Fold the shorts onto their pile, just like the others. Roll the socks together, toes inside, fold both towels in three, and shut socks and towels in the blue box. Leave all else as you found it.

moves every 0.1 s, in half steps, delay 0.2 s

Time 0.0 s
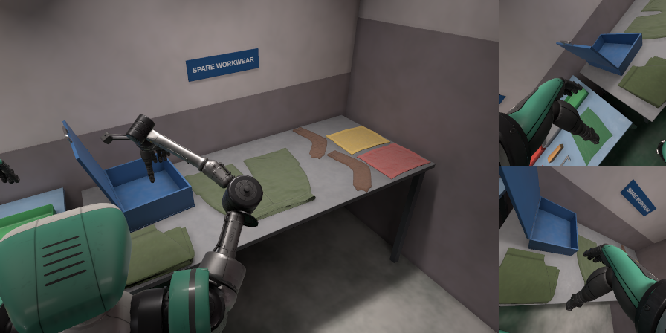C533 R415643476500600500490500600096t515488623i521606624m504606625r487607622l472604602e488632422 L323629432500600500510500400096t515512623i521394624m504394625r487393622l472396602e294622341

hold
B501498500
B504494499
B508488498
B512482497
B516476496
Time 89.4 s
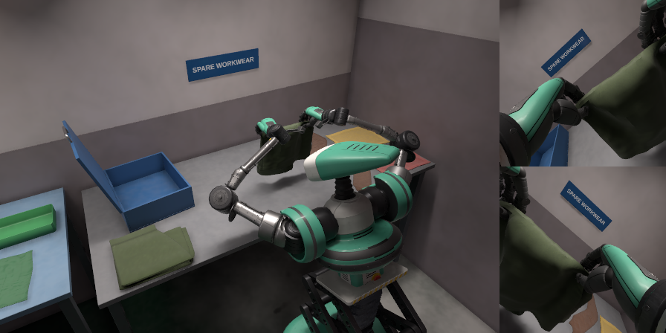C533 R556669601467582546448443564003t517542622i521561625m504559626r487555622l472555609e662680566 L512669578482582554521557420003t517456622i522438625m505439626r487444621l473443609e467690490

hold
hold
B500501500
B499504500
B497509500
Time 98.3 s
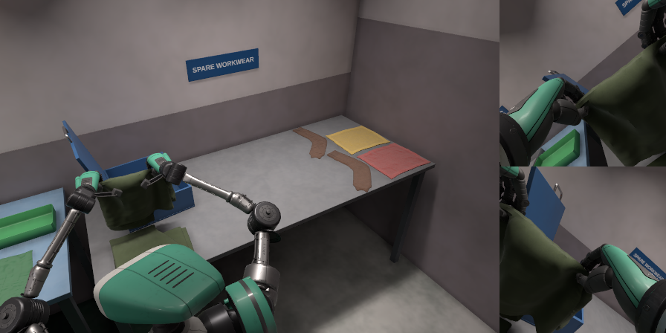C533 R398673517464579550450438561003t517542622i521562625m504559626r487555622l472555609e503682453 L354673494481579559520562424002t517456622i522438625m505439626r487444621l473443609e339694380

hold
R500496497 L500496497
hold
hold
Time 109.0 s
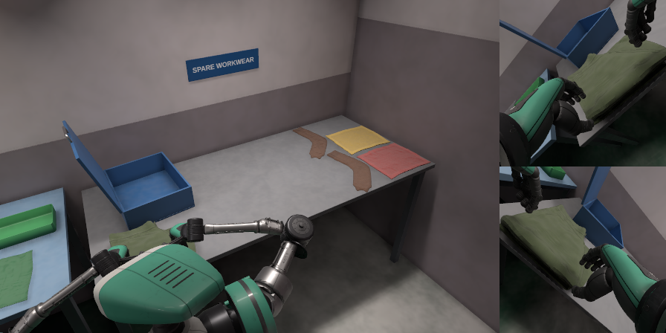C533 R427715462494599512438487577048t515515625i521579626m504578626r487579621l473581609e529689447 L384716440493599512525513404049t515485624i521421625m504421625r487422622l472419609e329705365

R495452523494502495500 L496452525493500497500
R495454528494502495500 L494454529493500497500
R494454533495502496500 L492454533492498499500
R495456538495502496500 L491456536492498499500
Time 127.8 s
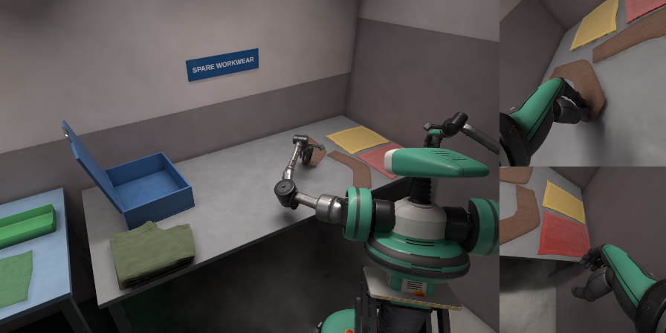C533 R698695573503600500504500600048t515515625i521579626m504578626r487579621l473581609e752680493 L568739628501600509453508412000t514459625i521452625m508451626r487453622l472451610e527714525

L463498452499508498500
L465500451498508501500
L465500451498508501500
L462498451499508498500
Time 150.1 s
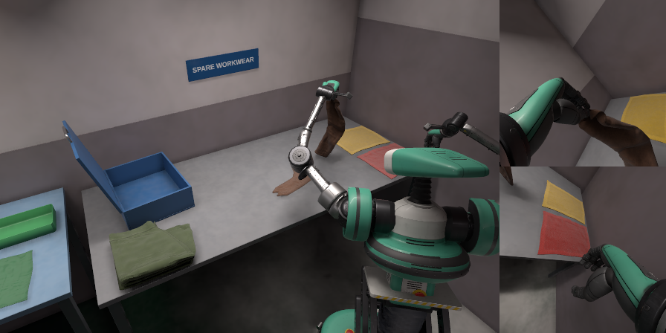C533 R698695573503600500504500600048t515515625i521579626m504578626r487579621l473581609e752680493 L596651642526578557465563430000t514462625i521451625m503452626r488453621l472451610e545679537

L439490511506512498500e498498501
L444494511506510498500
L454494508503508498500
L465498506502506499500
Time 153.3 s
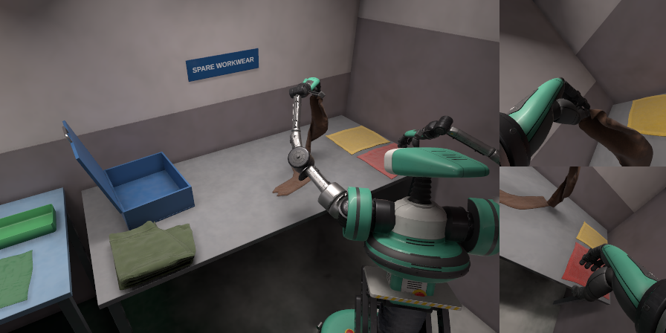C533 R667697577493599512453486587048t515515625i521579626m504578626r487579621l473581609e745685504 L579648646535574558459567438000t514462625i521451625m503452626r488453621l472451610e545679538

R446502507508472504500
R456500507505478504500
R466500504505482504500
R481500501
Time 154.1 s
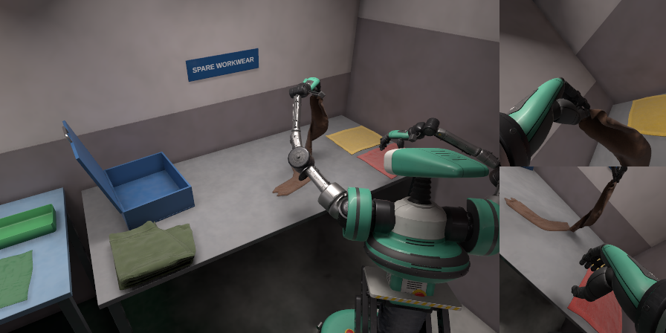C533 R653697579486598516435479573048t515515625i521579626m504578626r487579621l473581609e741687509 L579648646535574558459567438000t514462625i521451625m503452626r488453621l472451610e545680538

hold
L497500500500498500500
L494500499500494500500
L491498501500490500500
L490498503500486500500
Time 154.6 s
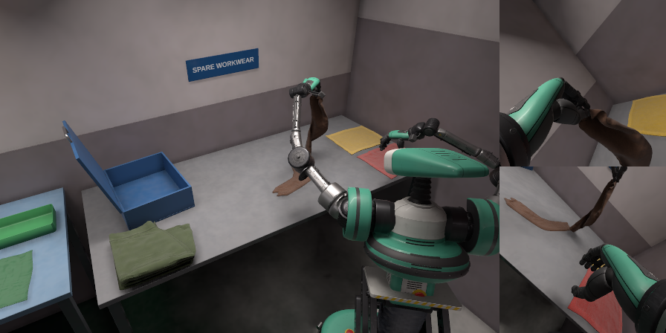C533 R653698579486598516435479573048t515515625i521579626m504578626r487579621l473581609e741687509 L579648646534574558460567438000t514462625i521451625m503452626r488453621l472451610e545680538

L488498501500484500500
L487500502500482500500
L487498502501482502500
L485500503501482502500
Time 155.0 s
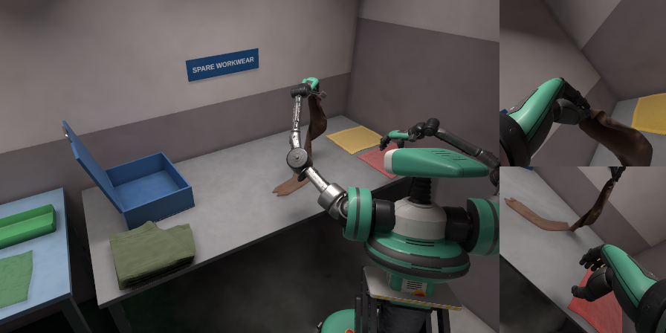C533 R653698579486598516435479573048t515515625i521579626m504578626r487579621l473581609e741687509 L577648646528574561466567434000t514462625i521451625m503452626r488453621l472451610e542680536

L487498502500482500500
L487500502500482500500e490492490
L487498502500482500500
L487498502500482500500
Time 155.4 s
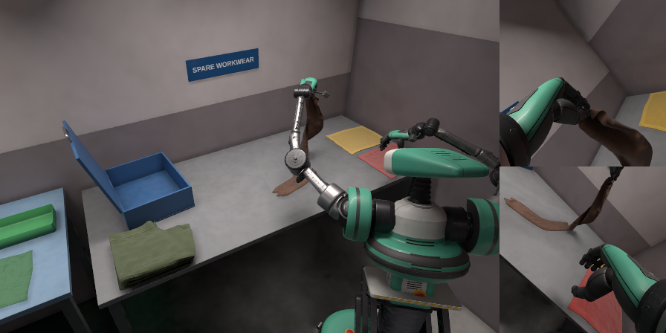C533 R653697579486598516435479573048t515515625i521579626m504578626r487579621l473581609e741687509 L573649648519574564475567430000t514462625i521451625m503452626r488453621l472451610e541679535

L487500502500482500500
L488500504500482500500
L488500504500482500500
L488498504500482500500
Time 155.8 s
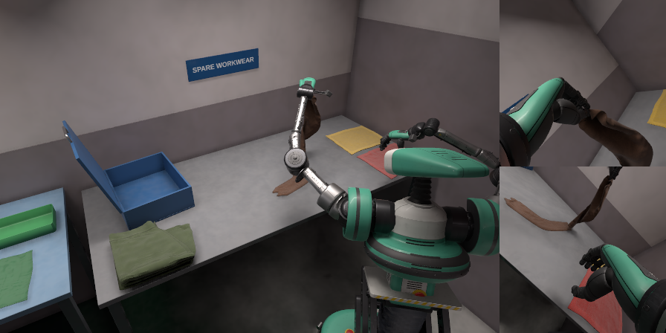C533 R653698579486598516435479573048t515515625i521579626m504578626r487579621l473581609e741687509 L570649648512574566483567428000t514462625i521451625m503452626r488453621l472451610e540678534

L487498502501482502500
L487498502501482502500
L487500502500482500500
L488500504500482500500
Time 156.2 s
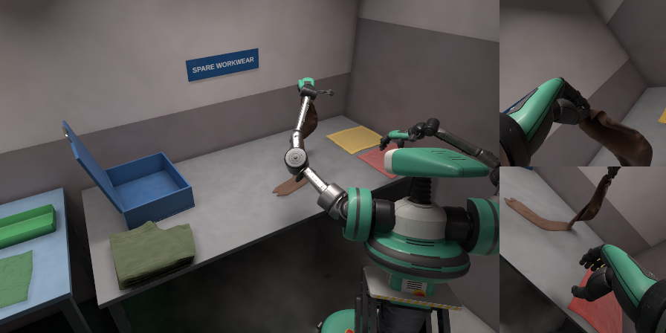C533 R653697579486598516435479573048t515515625i521579626m504578626r487579621l473581609e741687509 L567649649502574567494567426000t514462625i521451625m503452626r488453621l472451610e540678534

L488500504500482500500
L488500504500482500500
L488498504500482500500
L486498505500482500500
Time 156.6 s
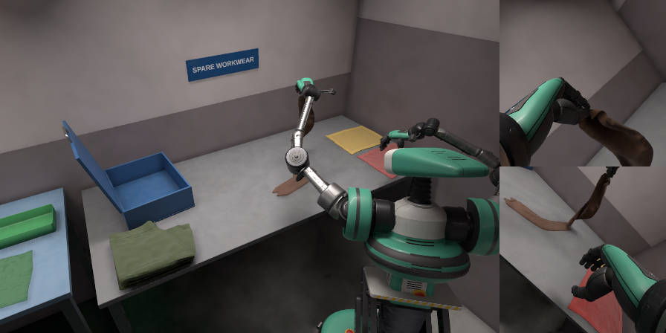C533 R653697579486598516435479573048t515515625i521579626m504578626r487579621l473581609e741687509 L564649650494574567503567426000t514462625i521451625m503452626r488453621l472451610e541677534

L488498504500482500500
L485500503500482500500e510490503
L487500502501482502500e510488503
L487498502501482502500e511488502
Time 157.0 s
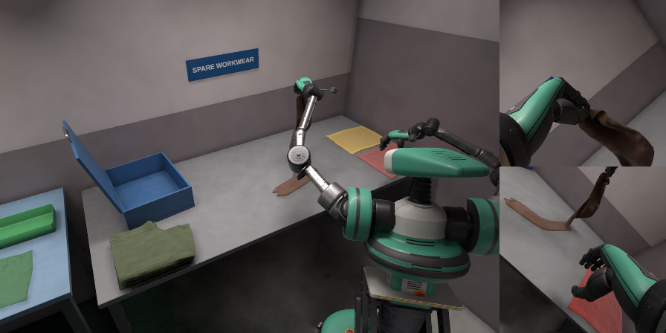C533 R653697579486598516435479573048t515515625i521579626m504578626r487579621l473581609e741687509 L562649651487574565512567426000t514462625i521451625m503452626r488453621l472451610e543675535

L488500504500484500500
L488498504500484500500
L492498503500488500500
L494498502500490500500
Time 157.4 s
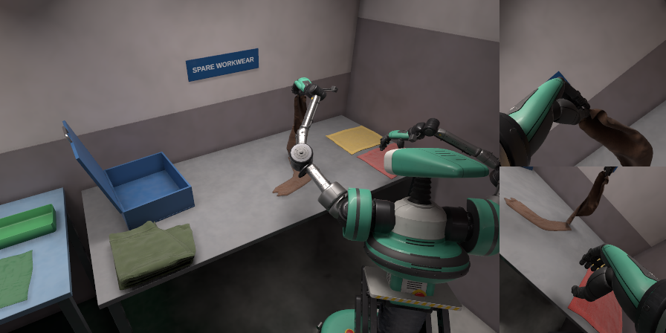C533 R653698579486598516435479573048t515515625i521579626m504578626r487579621l473581609e741687509 L558649652479574564520567428000t514462625i521451625m503452626r488453621l472451610e546674536

L496500501
hold
hold
hold
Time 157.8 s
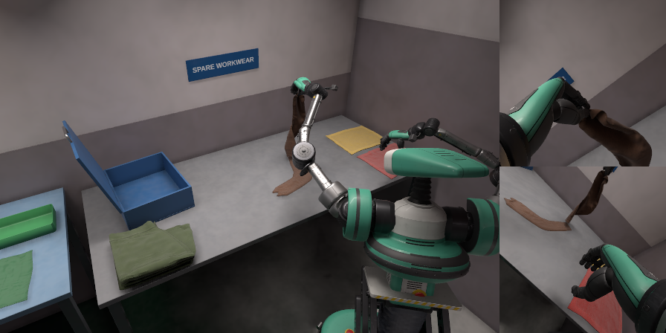C533 R653697579486598516435479573048t515515625i521579626m504578626r487579621l473581609e741687509 L557649652475574562524567430000t514462625i521451625m503452626r488453621l472451610e547673536

hold
hold
hold
hold
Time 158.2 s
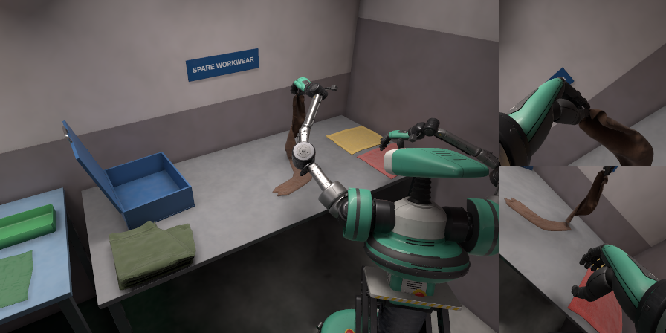C533 R653697579486598516435479573048t515515625i521579626m504578626r487579621l473581609e741687509 L557649652475574562524567430000t514462625i521451625m503452626r488453621l472451610e547673536

hold
hold
hold
hold
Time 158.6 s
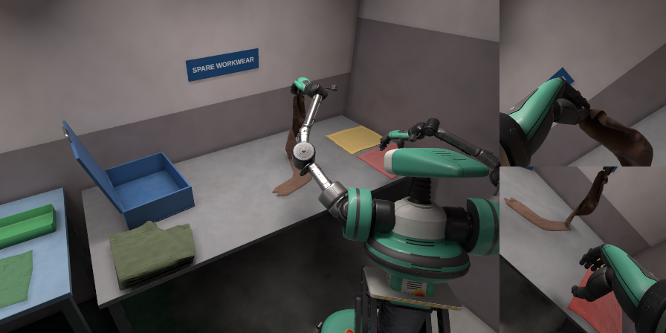C533 R653697579486598516435479573048t515515625i521579626m504578626r487579621l473581609e741687509 L557649652475574562524567430000t514462625i521451625m503452626r488453621l472451610e547673536

hold
hold
hold
hold
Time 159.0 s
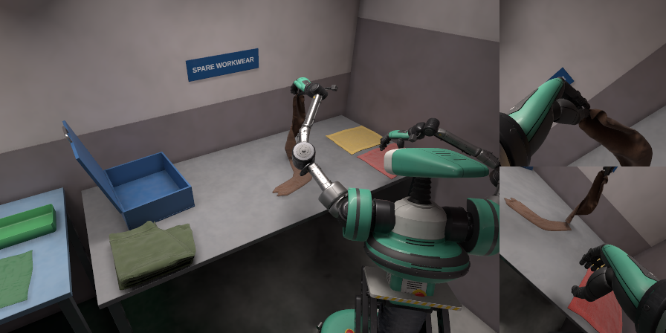C533 R653697579486598516435479573048t515515625i521579626m504578626r487579621l473581609e741687509 L557649652475574562524567430000t514462625i521451625m503452626r488453621l472451610e547673536

hold
hold
hold
B501503500
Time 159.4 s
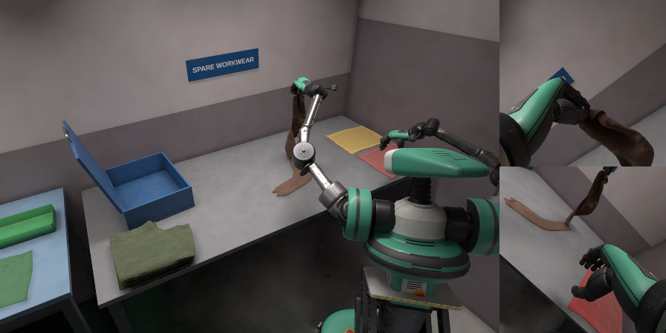C533 R653697579486598516435479573048t515515625i521579626m504578626r487579621l473581609e741687509 L557649652475574562524567430000t514462625i521451625m503452626r488453621l472451610e547673536

B504513499
B508529498
B512544498
B515553498
B516556498
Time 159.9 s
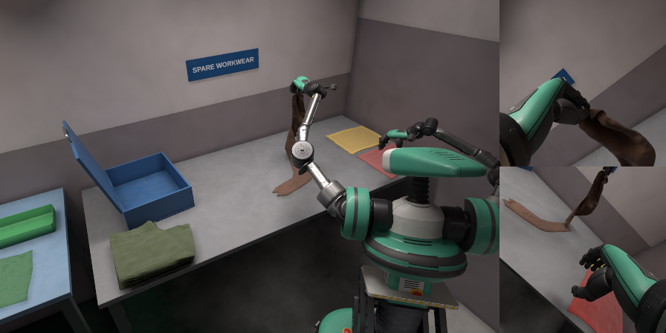C533 R649697582485598516435478573048t515515625i521579626m504578626r487579621l473581609e732687514 L553648655475574563523567430000t514462625i521451625m503452626r488453621l472451610e538673542

B515554497
B512545497
B509532498
B504516499
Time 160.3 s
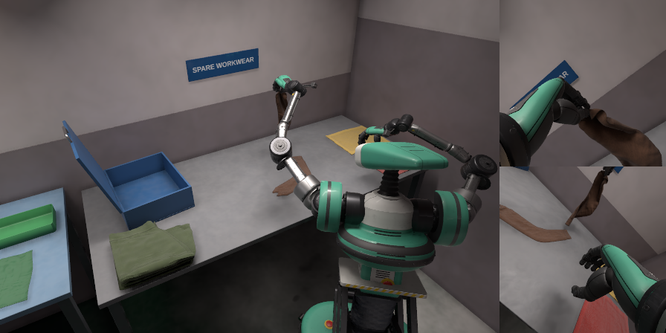C533 R625698595487598516436479574048t515515625i521579626m504578626r487579621l473581609e713687524 L530650669476575562524567429000t514462625i521451625m503452626r488453621l472451610e519673553

hold
hold
hold
hold
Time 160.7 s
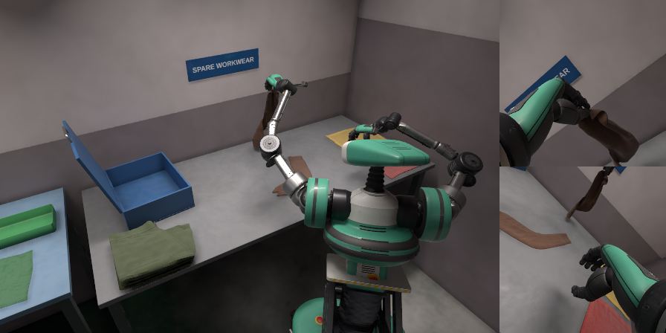C533 R623697596486598516436479574048t515515625i521579626m504578626r487579621l473581609e709687525 L528649670476574563523567429000t514462625i521451625m503452626r488453621l472451610e516673555

L494504502
hold
hold
hold
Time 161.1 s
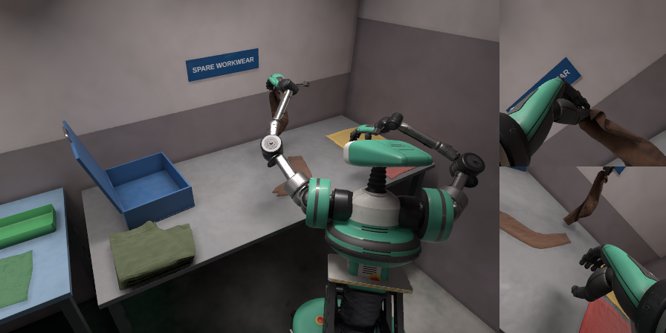C533 R622698596486598516436479574048t515515625i521579626m504578626r487579621l473581609e709687525 L527649670476574562523567429000t514462625i521451625m503452626r488453621l472451610e516673555

hold
hold
hold
L499498498500504500500
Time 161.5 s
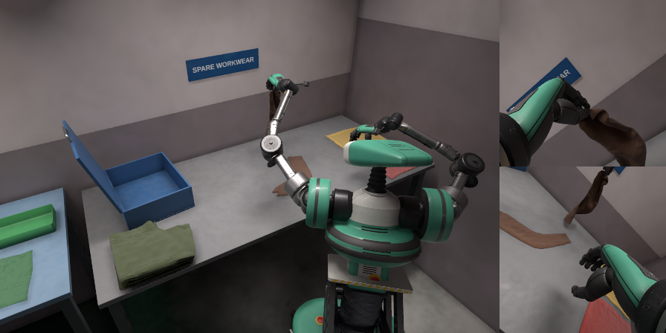C533 R623697596486598516436479574048t515515625i521579626m504578626r487579621l473581609e709687525 L527649670476574562523567429000t514462625i521451625m503452626r488453621l472451610e516673555

L496498498500506500500
L493500500500510500500
L493502500500514500500
L490502500502516499500
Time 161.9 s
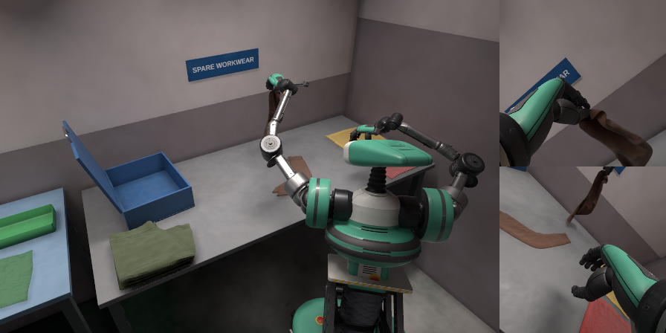C533 R623697596486598516436479574048t515515625i521579626m504578626r487579621l473581609e709687525 L527649670479574563520567428000t514462625i521450625m503452626r488453621l472451610e514674554

L492500499502518499500
L490500500502518499500
L490500500500520500500
L490502500500518500500
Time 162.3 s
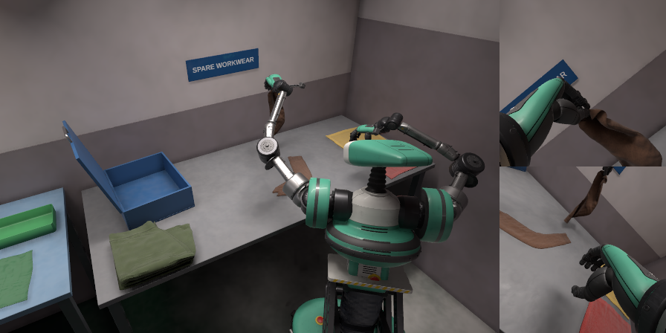C533 R623697596486598516436479574048t515515625i521579626m504578626r487579621l473581609e709687525 L526649670485574566513567427000t514462625i521450625m503452626r488453621l472451610e511676553

L490502500502518499500
L490502500503518500500
L487500499503518500500
L490500500500520500500
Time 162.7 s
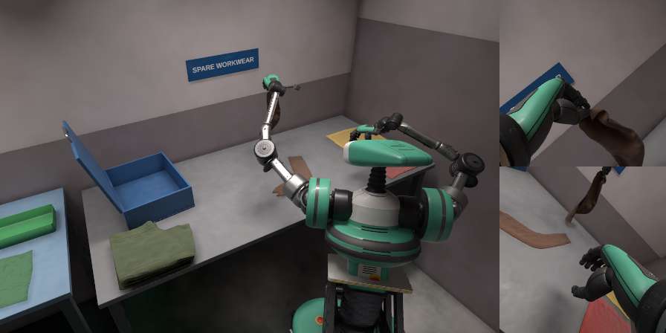C533 R623698596486598516436479574048t515515625i521579626m504578626r487579621l473581609e709687525 L524650671494573568504568427000t514462625i521450625m503452626r488453621l472451610e508678552

L490500500500520500500
L491502501500518500500
L490502500502518499500
L490502500502518499500
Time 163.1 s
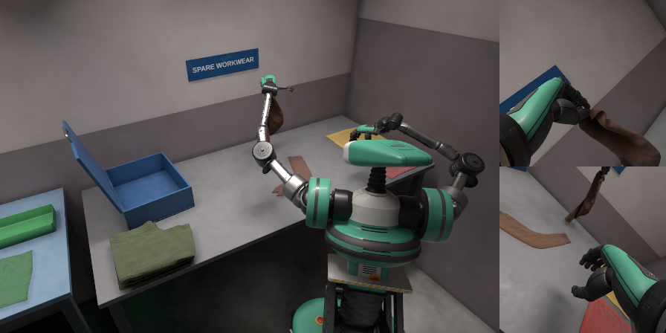C533 R623697596486598516436479574048t515515625i521579626m504578626r487579621l473581609e709687525 L522650671503573568493568427000t514462625i521450625m503452626r488453621l472451610e508679552

L488502501502518499500
L490500500500518500500
L492500499500518500500
L493500500500516500500
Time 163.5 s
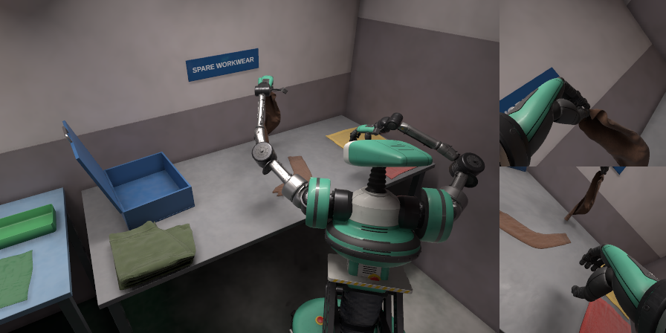C533 R623697596486598516436479574048t515515625i521579626m504578626r487579621l473581609e709687525 L521650671512572568485569429000t514462625i521451625m503452626r488453621l472451610e508680553

L491502501502514499500
L493500500503512500500
L496500501501510502500
L499500498500506500500
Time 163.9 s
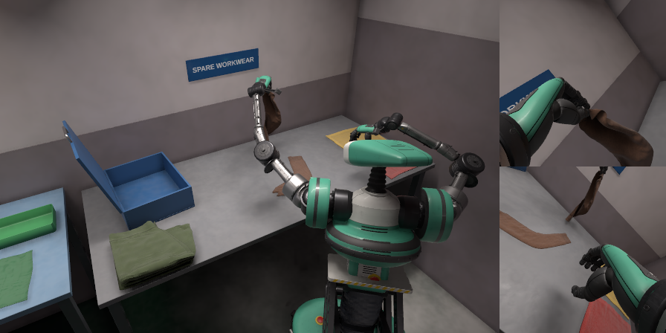C533 R623698596486598516436479574048t515515625i521579626m504578626r487579621l473581609e709687525 L519651671520572567476570432000t514462625i521451625m503452626r488453621l472451610e511680554

hold
hold
L500498500
hold
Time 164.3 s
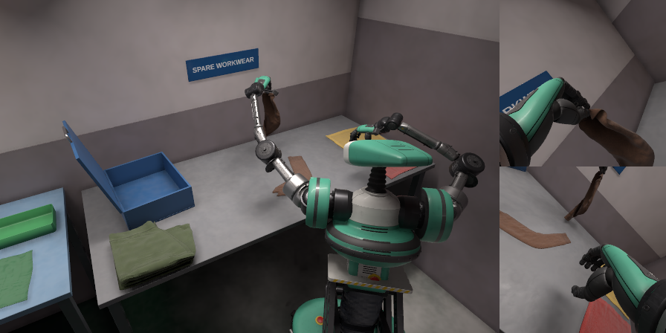C533 R623698596486598516436479574048t515515625i521579626m504578626r487579621l473581609e709687525 L519651671522572566475570433000t514462625i521451625m503452626r488453621l472451610e512679555

hold
hold
hold
hold
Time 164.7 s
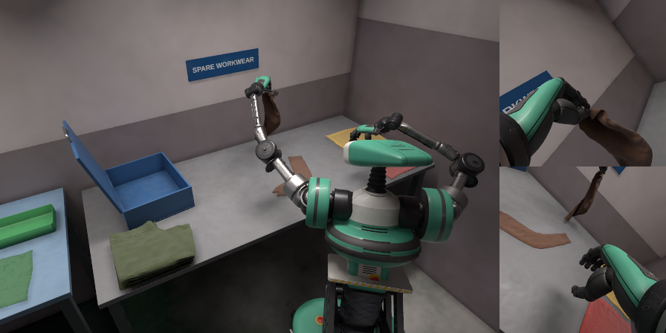C533 R623698596486598516436479574048t515515625i521579626m504578626r487579621l473581609e709687525 L519651671522572566475570433000t514462625i521451625m503452626r488453621l472451610e512679555

hold
hold
hold
hold
